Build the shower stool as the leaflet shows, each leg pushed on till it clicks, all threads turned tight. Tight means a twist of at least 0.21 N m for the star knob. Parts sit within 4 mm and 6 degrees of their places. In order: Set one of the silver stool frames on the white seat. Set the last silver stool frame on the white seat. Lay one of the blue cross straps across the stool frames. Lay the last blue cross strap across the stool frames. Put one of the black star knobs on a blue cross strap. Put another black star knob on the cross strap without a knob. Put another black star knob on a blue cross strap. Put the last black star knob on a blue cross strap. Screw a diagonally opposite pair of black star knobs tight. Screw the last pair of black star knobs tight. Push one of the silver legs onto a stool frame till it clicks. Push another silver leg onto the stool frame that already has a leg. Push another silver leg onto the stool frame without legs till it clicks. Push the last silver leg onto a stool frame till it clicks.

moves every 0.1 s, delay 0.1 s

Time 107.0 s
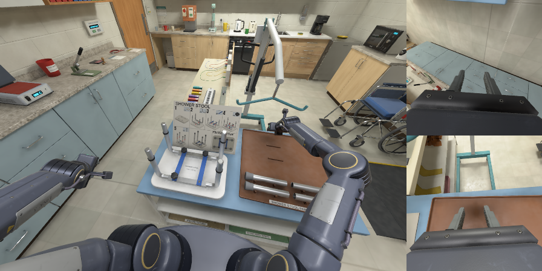C546 R614659416512577563598499482044e604594303 L383630329464577552476547415045e423542235

R511507504501502500500
R505504502
hold
hold
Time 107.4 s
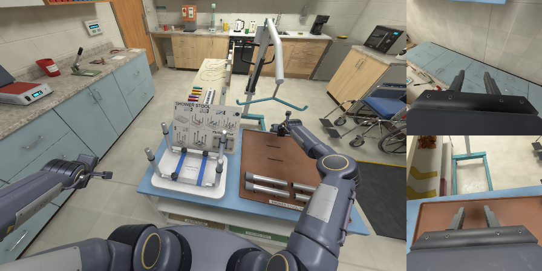C546 R620663418514576563598500478044e604599305 L383630329464577552476547415045e423542235

hold
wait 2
R499498499
hold
hold
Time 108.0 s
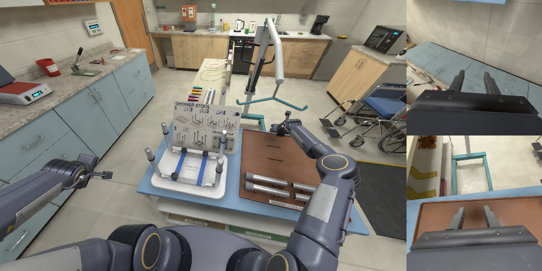C546 R619663418514576563598500478044e604599305 L383630329464577552476547415045e423542235

hold
B500497500
B500488500
B500475500
B500461500
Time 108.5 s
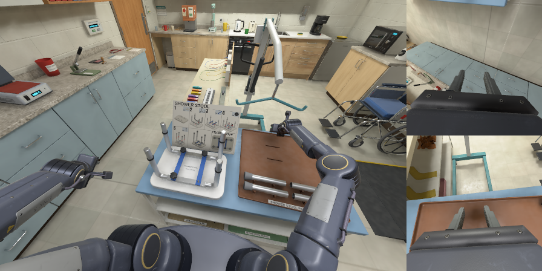C546 R620662418515576563598499478044e604599305 L384631329464577552476547415045e423542235

B500451500
B501442500
B501438500
B500436500
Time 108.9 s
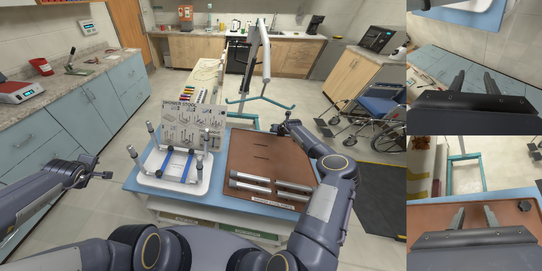C546 R620662418515576563598500478044e601599305 L383630329464577552476547415045e420542235

B500437500
B500442500
B501449500
B500458500
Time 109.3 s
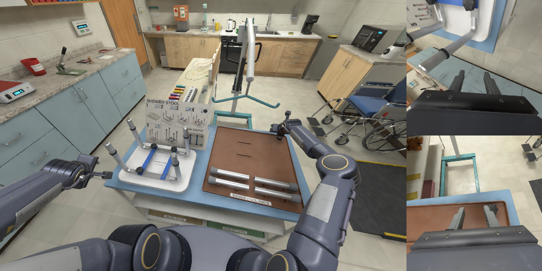C546 R619663418514576563598500478044e601599305 L383630329464577552476547415045e420542235

B500471500
B500484500
hold
hold
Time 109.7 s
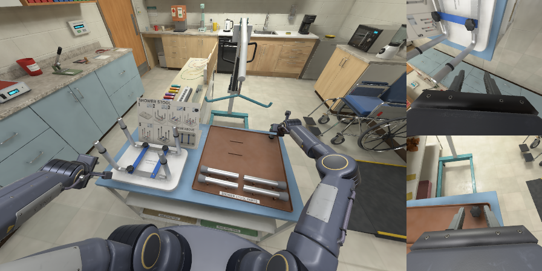C546 R619663418514576563598500478044e603599305 L383630329464577552476547415045e422542235

hold
hold
hold
hold
